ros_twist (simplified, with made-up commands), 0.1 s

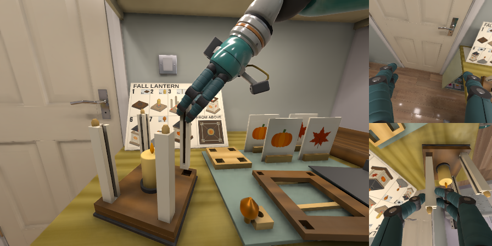R 459 -9 176, 16 60 -78, -97 25 -1, 15, tips 0 -16 145, 12 16 147, -12 16 146. L 318 472 316, 75 15 -64, 21 -98 1, 126, tips 0 75 145, 12 -74 147, -12 -74 147. Base. Head 0 14. Camera 201 0 215, 97 0 -24, 0 -100 0

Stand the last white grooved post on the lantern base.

right_twist: {linear: {x: 0.000, y: 0.000, z: -0.003}, angular: {x: 0.00, y: 0.00, z: 0.00}}
right_gripper: {position: 0.000}
right_thumb: {thumb_x: 0.000, thumb_y: 0.000, thumb_z: 0.000}
right_index: {index_x: 0.000, index_y: 0.000, index_z: 0.000}
right_middle: {middle_x: 0.000, middle_y: 0.000, middle_z: 0.000}
left_twist: {linear: {x: 0.000, y: 0.000, z: 0.000}, angular: {x: 0.00, y: 0.00, z: 0.00}}
left_gripper: {position: 0.126}
left_thumb: {thumb_x: 0.000, thumb_y: 0.000, thumb_z: 0.000}
left_index: {index_x: 0.000, index_y: 0.000, index_z: 0.000}
left_middle: {middle_x: 0.000, middle_y: 0.000, middle_z: 0.000}
cmd_vel: {linear: {x: 0.000, y: 0.000}, angular: {z: 0.00}}
head: {pan: 0.00, tilt: 0.00}
